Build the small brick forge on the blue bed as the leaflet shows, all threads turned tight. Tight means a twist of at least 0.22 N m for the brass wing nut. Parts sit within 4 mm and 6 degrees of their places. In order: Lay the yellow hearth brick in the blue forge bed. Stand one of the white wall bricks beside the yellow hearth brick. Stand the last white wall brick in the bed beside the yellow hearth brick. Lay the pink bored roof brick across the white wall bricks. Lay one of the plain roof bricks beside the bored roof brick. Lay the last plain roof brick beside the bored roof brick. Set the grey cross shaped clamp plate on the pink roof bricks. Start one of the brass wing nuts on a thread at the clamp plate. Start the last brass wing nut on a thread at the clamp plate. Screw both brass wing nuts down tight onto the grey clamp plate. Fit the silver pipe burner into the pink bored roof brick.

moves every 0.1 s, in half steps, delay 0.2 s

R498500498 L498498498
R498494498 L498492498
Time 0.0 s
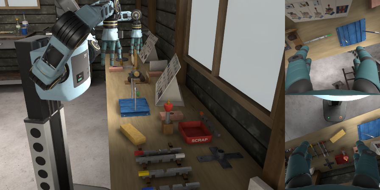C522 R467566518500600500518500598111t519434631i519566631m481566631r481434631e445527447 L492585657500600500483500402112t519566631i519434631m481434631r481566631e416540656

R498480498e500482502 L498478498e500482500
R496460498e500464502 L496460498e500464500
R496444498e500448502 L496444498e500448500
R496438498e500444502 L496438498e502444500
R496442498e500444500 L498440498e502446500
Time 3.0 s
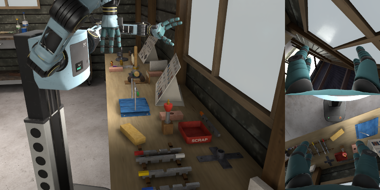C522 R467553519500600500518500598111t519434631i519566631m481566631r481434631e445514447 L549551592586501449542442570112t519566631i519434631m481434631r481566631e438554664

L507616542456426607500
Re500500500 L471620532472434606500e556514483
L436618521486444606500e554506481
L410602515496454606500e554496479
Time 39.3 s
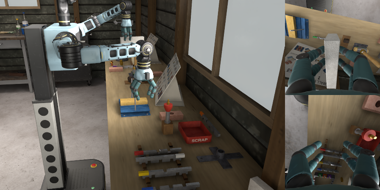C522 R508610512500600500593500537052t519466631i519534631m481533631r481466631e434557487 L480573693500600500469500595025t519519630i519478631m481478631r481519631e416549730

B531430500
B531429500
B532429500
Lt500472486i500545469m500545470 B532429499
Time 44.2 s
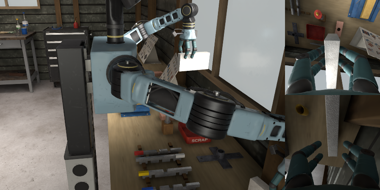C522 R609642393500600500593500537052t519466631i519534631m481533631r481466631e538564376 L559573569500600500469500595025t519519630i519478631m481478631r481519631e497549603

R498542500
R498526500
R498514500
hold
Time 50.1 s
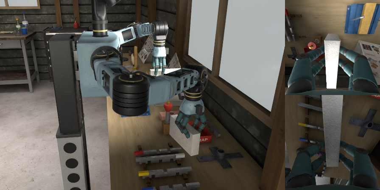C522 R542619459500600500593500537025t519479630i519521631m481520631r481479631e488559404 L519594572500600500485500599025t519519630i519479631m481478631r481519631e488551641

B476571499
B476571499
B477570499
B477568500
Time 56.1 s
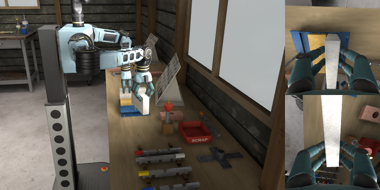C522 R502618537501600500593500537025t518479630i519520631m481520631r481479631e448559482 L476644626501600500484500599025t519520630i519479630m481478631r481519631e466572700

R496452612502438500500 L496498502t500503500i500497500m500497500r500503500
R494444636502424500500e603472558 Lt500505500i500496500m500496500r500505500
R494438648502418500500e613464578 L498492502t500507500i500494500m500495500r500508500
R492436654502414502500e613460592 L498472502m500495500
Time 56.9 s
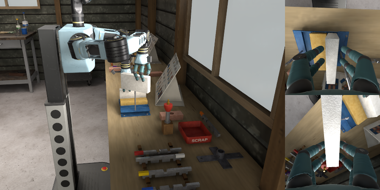C522 R501602577500600500539500592025t518479630i519520631m481520631r481479631e478551504 L476636626502600500484500599041t519529631i519471631m481471631r481528631e466568701

R492516642504420502500e564506629 L503358560500500502500
R494570608502438502500e546530599 L507376594
R495612572502460502500e531550570 L512398622
R497630534502480500500e517554538 L514426644
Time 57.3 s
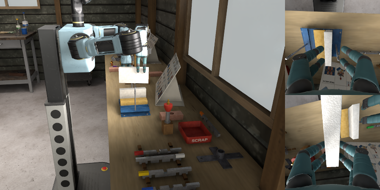C522 R499603600498600501494499600025t518479630i519520631m481520631r481479631e489550525 L477615634501600500484500599042t519529631i519471631m481471631r481528631e461557709

R498626512 L514446654
R498604500 L512462648
R498580498 L512472632502500502500
R498550496 L510478608
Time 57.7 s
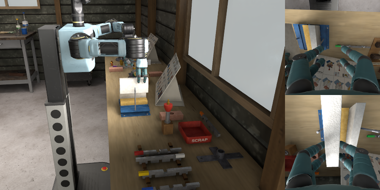C522 R499625605498600501485499599025t518479630i519520631m481520631r481479631e491558529 L479604661501600499484501599042t519529631i519471631m481471631r481528631e441555725

R498528496 L507484582502500502500
L505490554
L500494530
hold
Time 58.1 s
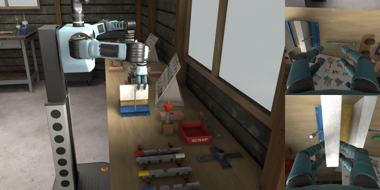C522 R499630605498600501485499599025t518479630i519520631m481520631r481479631e491562529 L481601674500600499484501599042t519529631i519471631m481471631r481528631e429556729

L498498504
hold
hold
hold
hold
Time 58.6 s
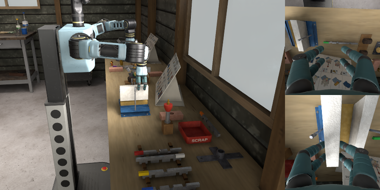C522 R499630605498600501485499599025t518479630i519520631m481520631r481479631e491562529 L481601675500600500484500599042t519529631i519471631m481471631r481528631e428556730

hold
R498496496498500502500 L498498494
hold
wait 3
R500512498
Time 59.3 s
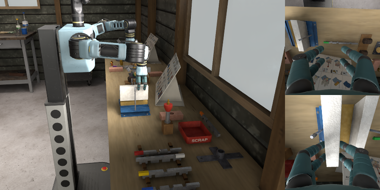C522 R499630605498600500485499599025t518479630i519520631m481520631r481479631e491562530 L481601675500600500484500599042t519529631i519471631m481471631r481528631e429556730

R500528498500500500500
R500544498
R500548498
R498548496
R498542498
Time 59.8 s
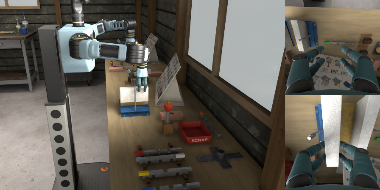C522 R500636605498600500485499599025t518479630i519520631m481520631r481479631e491565530 L481601675500600500484500599042t519529631i519471631m481471631r481528631e429556730

R498534498
R498524498
R498514498
R496506498
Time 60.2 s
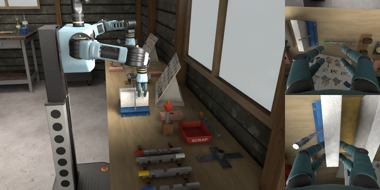C522 R500642605498600500485499599025t518479630i519520631m481520631r481479631e491568531 L481601675500600500484500599042t519529631i519471631m481471631r481528631e429556730

hold
hold
hold
R498500498500500500500t500515495i500475488m500474488r500525489
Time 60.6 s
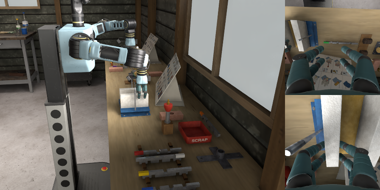C522 R500644605498600500486499599025t518479631i519520631m481520631r481479631e491568531 L481601675500600500484500599042t519529631i519471631m481471631r481528631e429556730

Rt500501500i500501500m500501500r500501500
R498498498t500498500i500502500m500502500r500498500
Rt500496500i500504500m500504500r500496500
R498496498t500494500i500506500m500507500r500494500
R498492498t500494500i500506500m500507500r500494500
R500472498t500497500i500504500m500504500r500496500
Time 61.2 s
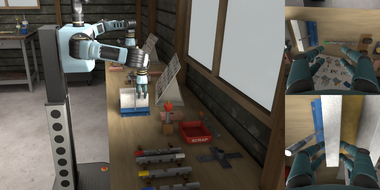C522 R500644604498600500486499599036t518474631i519526631m481526631r481474631e491568531 L481601675500600500484500599042t519529631i519471631m481471631r481528631e429556730

R502450496
R514424488e500460486
R528412478e498452480
R555430461500498498500
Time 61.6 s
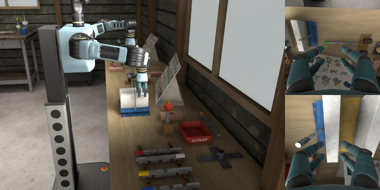C522 R501635604498600501486499599040t518472631i519528631m481529631r481471631e491565530 L481601675500600500484500599042t519529631i519471631m481471631r481528631e429556730

R579464445t500494500i500506500m500506500r500494500
R599512432t500482500i500518500m500517500r500483500
R609550426r500483500
R611578424500498498500
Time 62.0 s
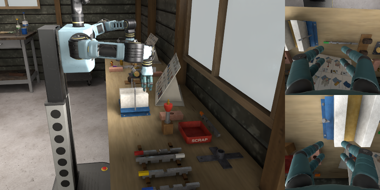C522 R512629597499600501485499599051t518466631i519533631m481533632r481467631e490561524 L481601675500600500484500599042t519529631i519471631m481471631r481528631e429556730

R607588426
R597586432
R583578439498498496500
R565562451
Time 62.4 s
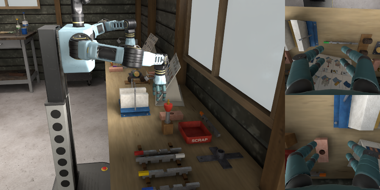C522 R531644584498600501484499599076t518454631i519546631m481545631r481454631e489567523 L481601674500600500484500599042t519529631i519471631m481471631r481528631e429556730

R549548463e502518518
R532530478
R518518488
hold
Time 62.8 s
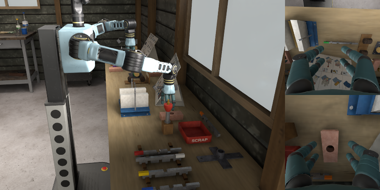C522 R540651579499600500483500599076t518454631i519546631m481545631r481454631e489571526 L481601674500600500484500599042t519529631i519471631m481471631r481528631e429556730

hold
hold
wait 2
R498522496
R498544496
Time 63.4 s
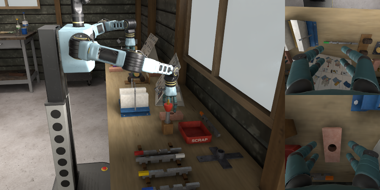C522 R540652578500600500483500599076t518454631i519546631m481545631r481454631e489571526 L481601674500600500484500599042t519529631i519471631m481471631r481528631e429556730

R498562496
R498562498
R498548498
R498530498
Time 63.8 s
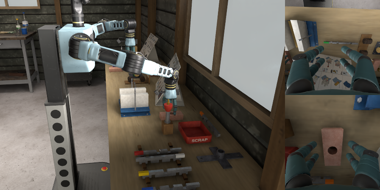C522 R540659578500600500483500599076t518454631i519546631m481545631r481454631e489576529 L481601674500600500484500599042t519529631i519471631m481471631r481528631e429556730

R498514498
hold
hold
hold
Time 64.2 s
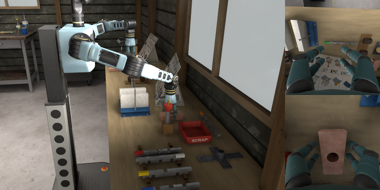C522 R540664578500600500483500599076t518454631i519546631m481545631r481454631e489578530 L481601674500600500484500599042t519529631i519471631m481471631r481528631e429556730

Rt501506500i500494500m500496500r500506500
hold
Rm500496500
Rt500505500i500495500m500496500r500505500
Rt500505500i500495500m500496500r500505500
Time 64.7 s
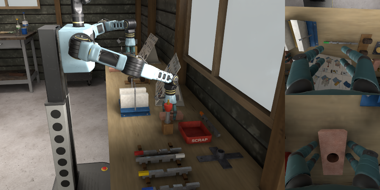C522 R540664578500600500483500599067t519459631i519542631m481543631r481458631e489578530 L481601674500600500484500599042t519529631i519471631m481471631r481528631e429556730

Rt500505500i500495500m500496500r500505500
Rt500505500i500495500m500495500r500505500
Rt500505500i500495500m500495500r500505500
Rt500505500i500499500m500495500r500505500
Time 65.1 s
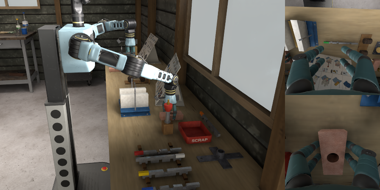C522 R540664578500600500483500599057t519464631i519537631m481539631r481463631e489578530 L481601674500600500484500599042t519529631i519471631m481471631r481528631e429556730

Rt499500500m500495500r500505500
Rt500512498i500481497m500482497r500518497
Rt500524493i500461488m500463488r500536488
R498496500t500534488i500449477m500450477r500548477
R498482498t500533488
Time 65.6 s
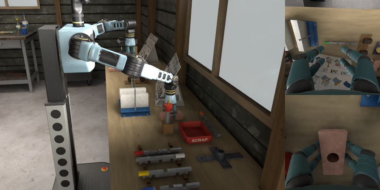C522 R540664578500600500483500599050t519468631i519535631m481535631r481468631e489578530 L481601674500600500484500599042t519529631i519471631m481471631r481528631e429556730

R498464498
R496434500500498498500
R492408502500496498500e504452476
R482380508500486500500e500438468
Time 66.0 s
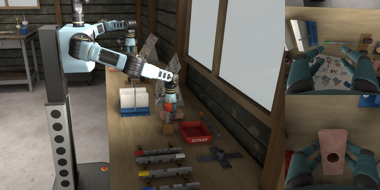C522 R540658578500600500483500598050t519468630i519534631m481534631r481468631e489576528 L481601674500600500484500599042t519529631i519471631m481471631r481528631e429556730

R466364519500474500500e500436470
R445362533500456500500e496436470
R425372547500438500500e498440480
R405390557500422502500
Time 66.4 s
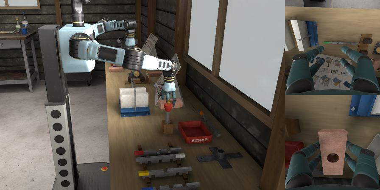C522 R535637581501600500467500595050t519468630i519534631m481534631r481468631e489566522 L481601674500600500484500599042t519529631i519471631m481471631r481528631e429556730

R391408566498410502500
R383422572498404502500
R379432574498400502500
R377438574500400502500
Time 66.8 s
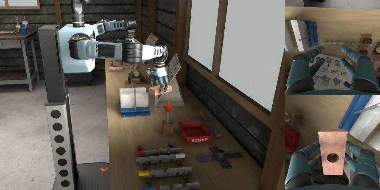C522 R520624590501600500432501573050t519468630i519534631m481534631r481468631e489558521 L481601674500600500484500599042t519529631i519471631m481471631r481528631e429556730

R379444574500400502500e513470540
R379462574500400502500
R385488572500404502500
R405528557500420502500
